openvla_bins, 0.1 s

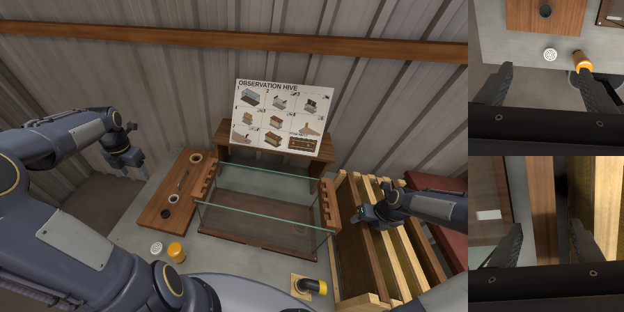R 481 247 668, 4 55 83, 97 17 -16, 54. L -347 64 628, -1 71 71, 97 17 -16, 74. Base. Camera 891, 0 -71 -71

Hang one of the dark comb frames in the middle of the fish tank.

128 128 128 128 128 128 32 128 128 128 128 128 128 172 128 128 128
